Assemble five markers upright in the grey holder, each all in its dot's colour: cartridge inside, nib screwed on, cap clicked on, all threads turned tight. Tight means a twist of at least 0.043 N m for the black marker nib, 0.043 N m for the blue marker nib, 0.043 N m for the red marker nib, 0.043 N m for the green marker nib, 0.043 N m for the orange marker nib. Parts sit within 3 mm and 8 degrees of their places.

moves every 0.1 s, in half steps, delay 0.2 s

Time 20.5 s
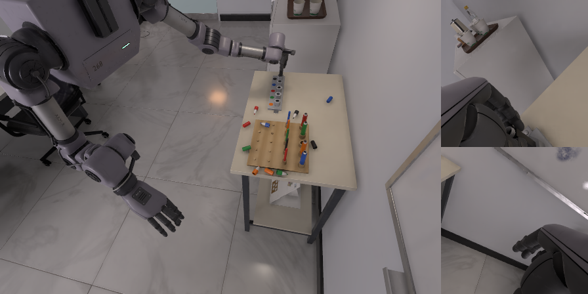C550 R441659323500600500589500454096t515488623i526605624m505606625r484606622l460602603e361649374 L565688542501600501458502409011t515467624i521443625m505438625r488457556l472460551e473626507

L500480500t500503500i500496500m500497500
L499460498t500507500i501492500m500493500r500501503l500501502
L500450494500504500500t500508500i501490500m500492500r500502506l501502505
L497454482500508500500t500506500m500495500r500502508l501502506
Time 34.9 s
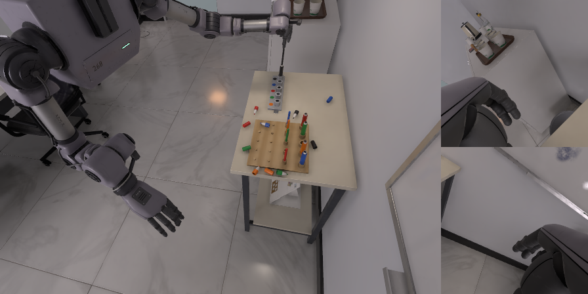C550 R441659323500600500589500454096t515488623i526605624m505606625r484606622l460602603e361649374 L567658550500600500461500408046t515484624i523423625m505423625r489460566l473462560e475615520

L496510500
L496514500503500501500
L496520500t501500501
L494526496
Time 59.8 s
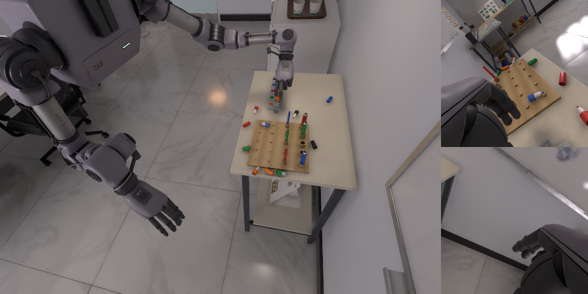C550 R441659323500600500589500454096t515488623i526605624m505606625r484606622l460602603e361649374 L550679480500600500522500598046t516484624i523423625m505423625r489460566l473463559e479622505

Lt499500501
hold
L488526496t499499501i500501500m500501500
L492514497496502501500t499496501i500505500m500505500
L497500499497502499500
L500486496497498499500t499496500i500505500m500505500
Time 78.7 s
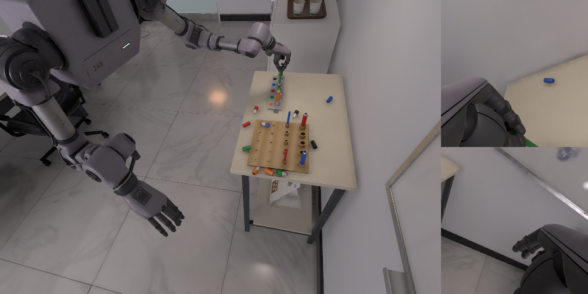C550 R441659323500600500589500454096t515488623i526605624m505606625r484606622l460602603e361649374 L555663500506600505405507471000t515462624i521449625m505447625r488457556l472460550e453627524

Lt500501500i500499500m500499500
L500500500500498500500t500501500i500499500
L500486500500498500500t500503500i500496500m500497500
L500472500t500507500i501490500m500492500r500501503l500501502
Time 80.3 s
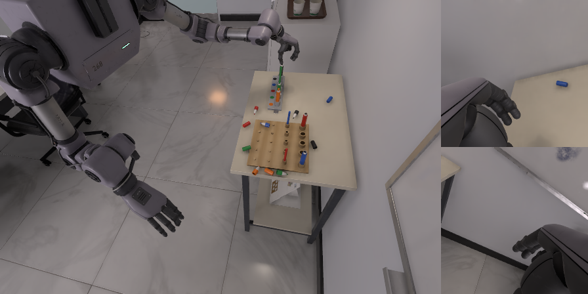C550 R440659323500600500589500454096t515488623i526605624m505606625r484606622l460602603e361649374 L562656507500600500408500462046t515484624i523423625m505423625r489460566l473462559e462621525

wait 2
L499504492
L500510483
L500514483
L500512494
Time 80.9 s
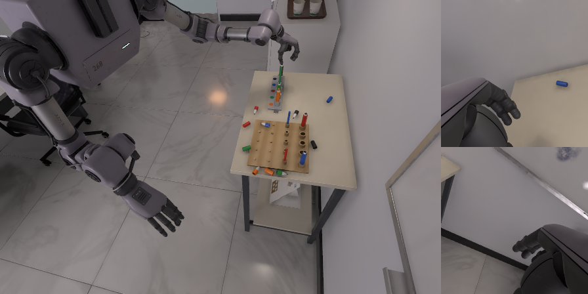C550 R441659323500600500589500454096t515488623i526605624m505606625r484606622l460602603e361649374 L562656506501600500408501462046t515484624i523423625m505423625r489460566l473462559e462622525

L499512503
L499514503
L496522501
L496526500
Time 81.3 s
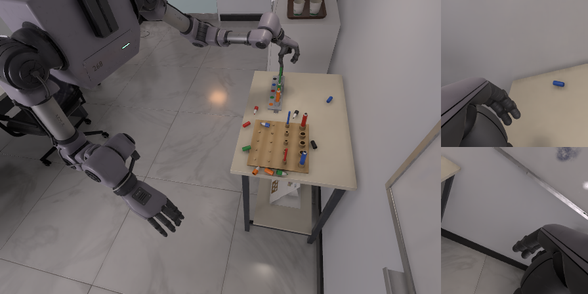C550 R441659323500600500589500454096t515488623i526605624m505606625r484606622l460602603e361649374 L562658504501600500407501462046t515484624i523423625m505423625r489460566l473462559e462624522

L492532501t500500501
L492536501t500501501
L492550501
L491568499
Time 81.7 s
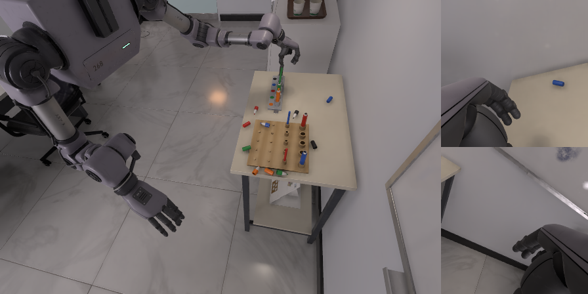C550 R441659323500600500589500454096t515488623i526605624m505606625r484606622l460602603e361649374 L562660504500600500407500462045t515482624i523423625m505423625r489460566l473462559e461625521

L490580497t499503501
L489582500
L490580502
L489578500t500501501
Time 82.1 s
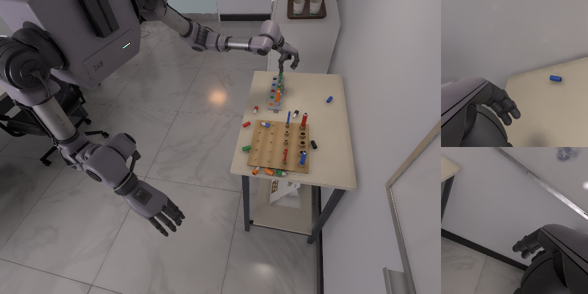C550 R441659323500600500589500454096t515488623i526605624m505606625r484606622l460602603e361649374 L563668504500600500407500462046t515483624i523423625m505423625r489460566l473462559e460628517

L489562500t501499501
L487546501
L488536503503500497500t501498501
L487534501
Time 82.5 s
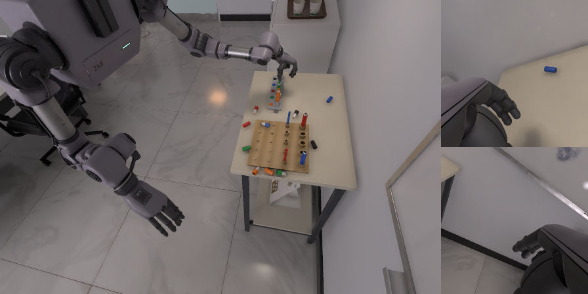C550 R441659323500600500589500454096t515488623i526605624m505606625r484606622l460602603e361649374 L562679504499600500407499462048t514486625i523423625m505423625r489460566l473462559e459632513

Lt501497500
Lt502495500
hold
L486534501t502495500
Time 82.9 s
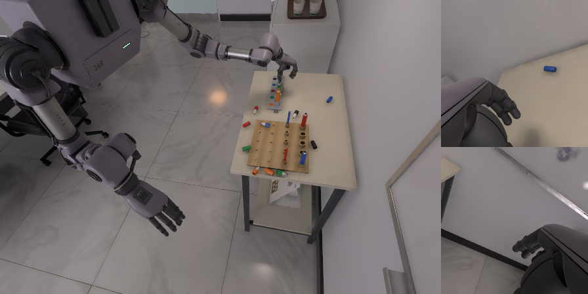C550 R441659323500600500589500454096t515488623i526605624m505606625r484606622l460602603e361649374 L563679504500600500407500463049t514487625i523423625m505423625r489460566l473462559e458632512

L487532501t501497500i500501500m500501500
L492518501501498497500t501494500i500504500m500505500
L496500500t501491500
L499484496501500497500t501495500i500504500m500505500
L502470489t500496500i500504500m500505500
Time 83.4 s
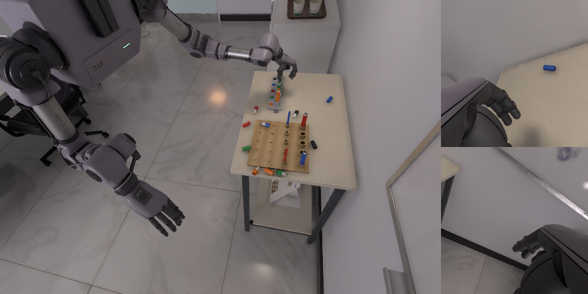C550 R441659323500600500589500454096t515488623i526605624m505606625r484606622l460602603e361649374 L562679504499600500407498462044t515484624i523425625m505425625r489460566l473462559e459632512

L511472463501502497500t500496500i500504500
L516484431i500504500
L520496398500504500500t500493499m500503499
L526500380500506500500t502477493i499511497m500511496r500500498l500500498
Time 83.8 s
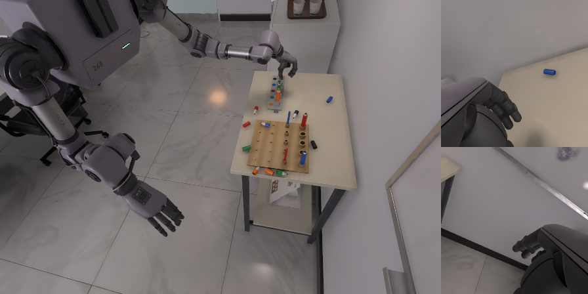C550 R441659323500600500589500454096t515488623i526605624m505606625r484606622l460602603e361649374 L563675499500600500407500463033t515478624i523430625m505431625r489460566l473462559e461634507

L530502372500506500500t500496499i500501500m500502500r500500501l500501500
L530502368500506500500t500505501i500498500m500497501r500500501
L527502367500506500500i500494502r500500501l500500501
L526502374500506500500
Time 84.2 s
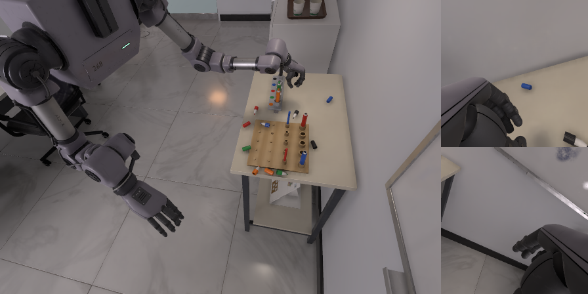C550 R441659323500600500589500454096t515488623i526605624m505606625r484606622l460602603e361649375 L569674474499600500406499466013t516464622i522436624m505437624r489460566l473463559e467637481

L524504390
L519508411499504498500
L512520444
L505528474
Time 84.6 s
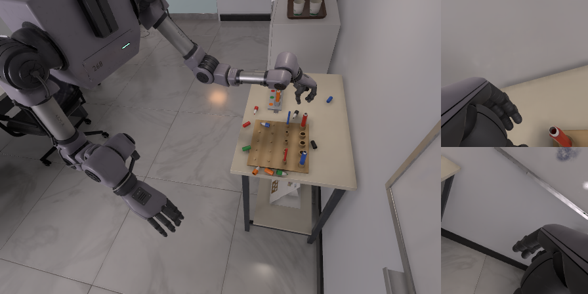C550 R441659323500600500589500454096t515488623i526605624m505606625r484606622l460602603e361649374 L574675449499600500405499469029t515475624i522431626m505431625r489460566l473462559e472633461

L500522496
hold
L500502500500500500500
L500500500
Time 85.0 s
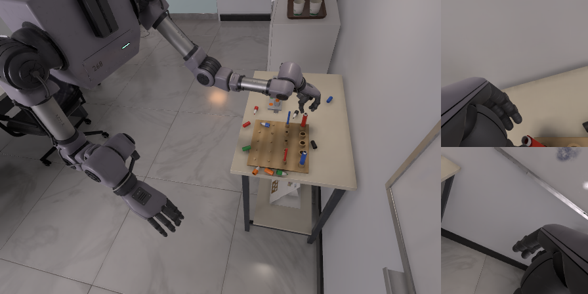C550 R440659323500600500589500454096t515488623i526605624m505606625r484606622l460602603e361649374 L575679444500600500404500471029t515475624i522431626m505431625r489460566l473462559e473632458

hold
hold
hold
L500512500500496500500
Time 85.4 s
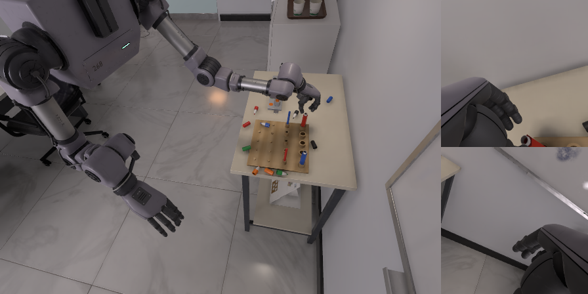C550 R440659323500600500589500454096t515488623i526605624m505606625r484606622l460602603e361649374 L575679444500600500404500471029t515475624i522431626m505431625r489460566l473462559e473632458

L499524503500492500500
L498534501
L498536501502496499500
L500532500
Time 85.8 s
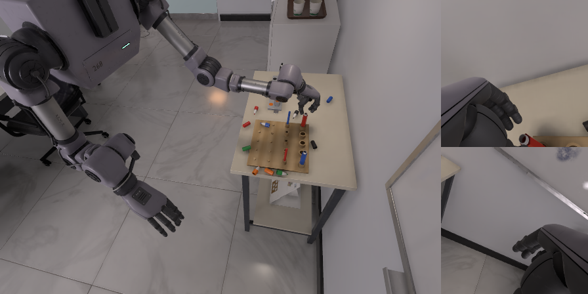C550 R440659323500600500589500454096t515488623i526605624m505606625r484606622l460602603e361649374 L575682444500600500405500467029t515475624i522431626m505431625r489460566l473462559e473632457

L500526500
L500516500
hold
hold
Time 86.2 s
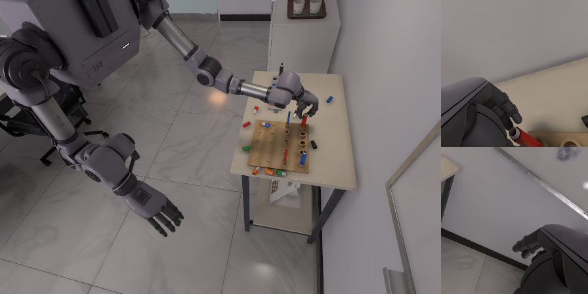C550 R441659323500600500589500454096t515488623i526605624m505606625r484606622l460602603e361649374 L575689444500600501406500466029t515475624i522431626m505431625r489460566l473462559e473632457

hold
Lt500497500i500504500m500503500
Lt500495500i499506500m500504500
Lm500504500
Lt500496500i499506499m500504500
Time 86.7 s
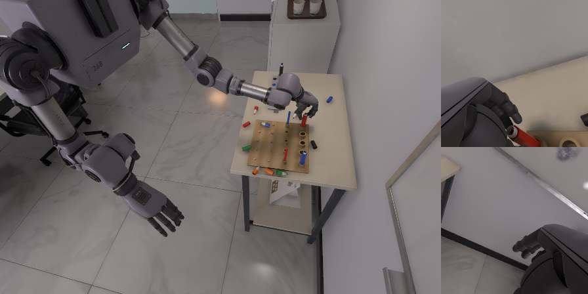C550 R440659323500600500589500454096t515488623i526605624m505606625r484606622l460602603e361649374 L575689444500600501406500466027t515474624i522433626m505432625r489460566l473462559e473632457

Lt500497500i499506499m500504500
Lt500497500i500505500m500504500
Lt500497500i500504500m500504500
Lt500501500i500498500m500504500
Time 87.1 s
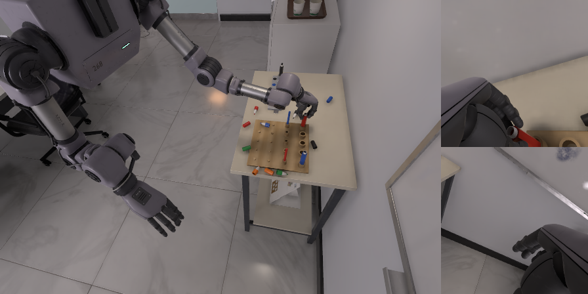C550 R440659323500600500589500454096t515488623i526605624m505606625r484606622l460602603e361649374 L575689444500600501406500466017t515470624i522439625m505437625r489460566l473462559e473632457

Lm500504500
Lm500505500
Lt500495499i500503499m500500499
Lt500491498i499506499m500501499r500500498l500500498
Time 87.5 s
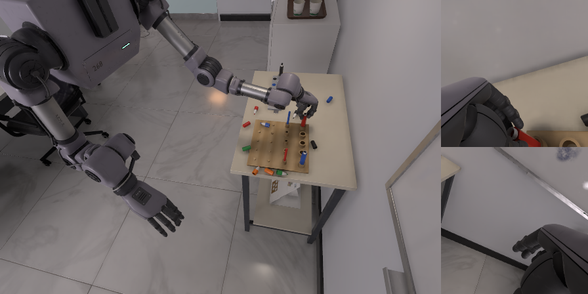C550 R440659323500600500589500454096t515488623i526605624m505606625r484606622l460602603e361649374 L575689444500600501406500466015t515470624i522439625m505442625r489460566l473462559e473632457

Lt500499500i500501500m500501500r500500501l500500501
Li500498500m500503501r500500501l500500501
Lm500504501r500500501l500500501
Lt500496500i500502500m500499500
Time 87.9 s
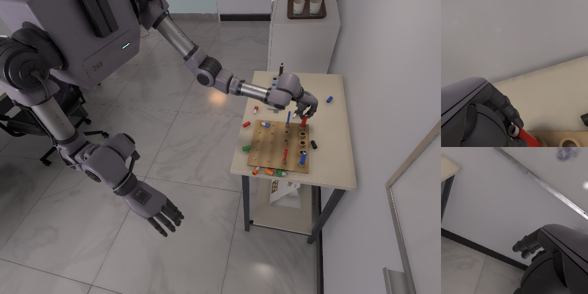C550 R441659323500600500589500454096t515488623i526605624m505606625r484606622l460602603e361649374 L575689444500600501406500466012t515468624i522439625m505443625r489460566l473462559e473632457

Lt501491498i500505499m500501498r500500497l500500498
Ll500500497
L500488500t501494498m500502498r500500497
L500468500t501494498i500505499m500502499r500500497l500500498
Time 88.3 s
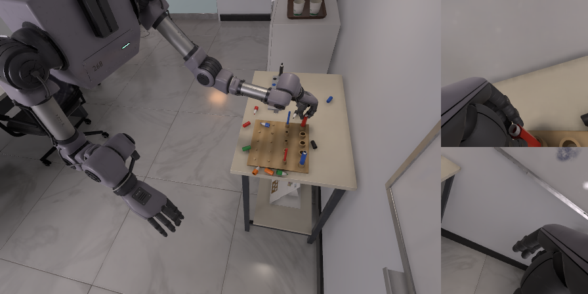C550 R440659323500600500589500454096t515488623i526605624m505606625r484606622l460602603e361649374 L575689444500600501406500466010t515467624i522439625m505444625r489460565l473462559e473632457

L501454504t501492498i499506498m500503499r500500497l500500498
L500450511r500500497l500500498
L498458533498498501500i499507498r500500497l500500498
L495474564498494501500l500500498
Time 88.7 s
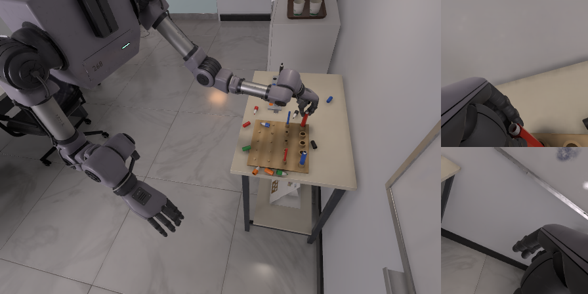C550 R441659323500600500589500454096t515488623i526605624m505606625r484606622l460602603e361649374 L575682444500600501406500466009t515466624i522439625m505445624r489460561l473462556e472633458

L491486598498492501500t501491497r500499497l500499498
L485492622497492499500
L483494631499494498500
L478494637499496498500t501490497i499507498r500499499l500499498
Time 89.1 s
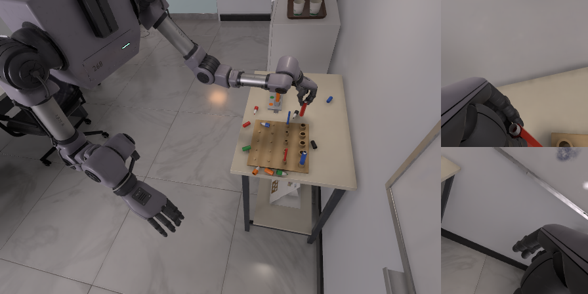C550 R441659323500600500589500454096t515488623i526605624m505606625r484606622l460602603e361649374 L573677459500600499407500462009t515466624i522440625m505445624r488459558l473462553e470636472

L475494634499498498500
L473494633501500497500i499508497r500499499
L468492626502504499500r500499499l500499499
L460490623502508499500t502489497
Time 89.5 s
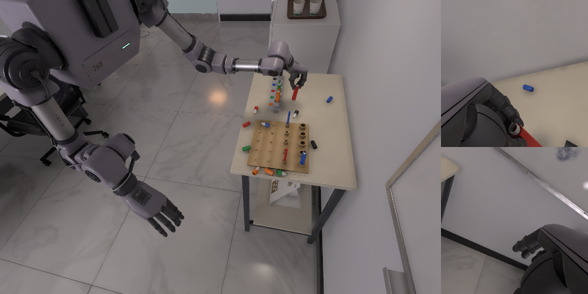C550 R441659323500600500589500454096t515488623i526605624m505606625r484606622l460602603e361649374 L569676488502600499408501460009t515466624i522439626m505445624r488458557l472461551e464635499

L460492601503512501500m500503499
L462496573501514504500t502488496
L471508541500512504500i499509497
L485524517
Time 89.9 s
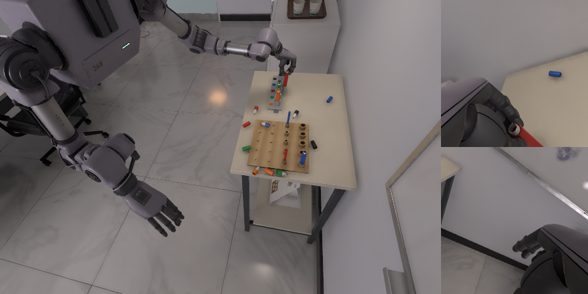C550 R440659323500600500589500454096t515488623i526605624m505606625r484606622l460602603e361649374 L561674511502600500406502467009t515466624i522440625m505445624r488457556l472460551e456625525

L493528505501502502500
L497518499
hold
hold
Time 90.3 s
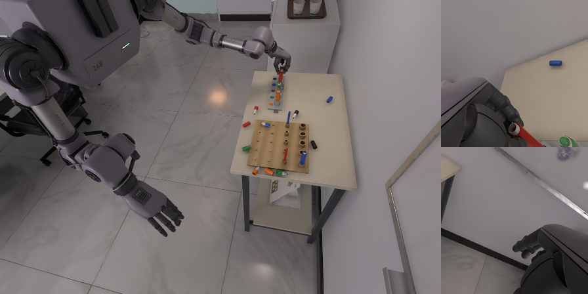C550 R440659323500600500589500454096t515488623i526605624m505606625r484606622l460602603e361649374 L558678515500600500404500471008t515466624i522440625m505445624r488457556l472460551e454624527

hold
L500502500499492498500
L499504503497484497500
L499506503496480495500
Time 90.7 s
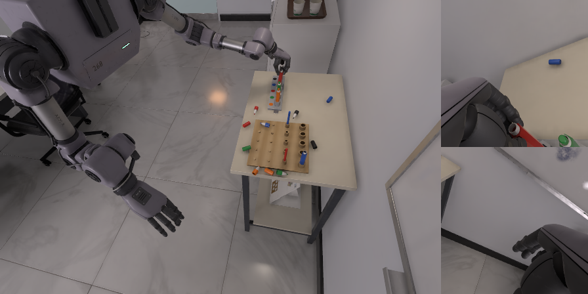C550 R441659323500600500589500454096t515488623i526605624m505606625r484606622l460602603e361649374 L558678515500600500404500471008t515466624i522440625m505445624r488457556l472460551e454624527

L498506505498478494500
L498504505499478496500
L499506503499480496500
L500508500499488496500
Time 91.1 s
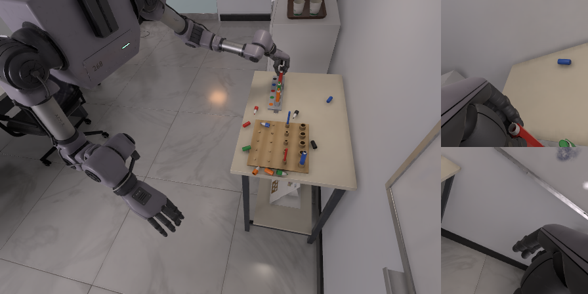C550 R440659323500600500589500454096t515488623i526605624m505606625r484606622l460602603e361649374 L558679515503600499409502458008t515466624i522440625m505445624r488457556l472460551e453626525

L498512501
L499512503
L500516500m500502500
L499528498
